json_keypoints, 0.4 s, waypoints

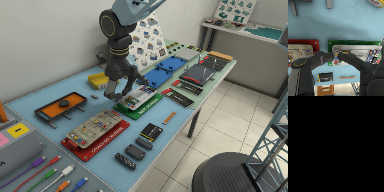R 737 -63 861, -7 -9 -99, -63 -77 11, 7, tips 0 -16 158, 30 124 157, 0 14 160, -30 122 160. Camera 740 554 1285, -12 -82 -56, -99 7 10
{"arm": {"points": [745.2, -52.6, 980.4, 745.4, -52.7, 859.7, 728.6, -73.3, 862.6], "thumb": [0.0, -16.1, 157.8], "index": [30.3, 124.3, 157.0], "middle": [0.0, 13.9, 160.1], "ring": [-30.3, 121.8, 159.6]}}

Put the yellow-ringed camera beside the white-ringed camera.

{"arm": {"points": [817.3, 50.9, 985.9, 817.3, 50.0, 865.2, 800.5, 29.6, 868.2], "thumb": [0.0, -15.9, 157.8], "index": [30.3, 124.0, 157.3], "middle": [0.0, 13.5, 160.0], "ring": [-30.3, 125.0, 156.6]}}
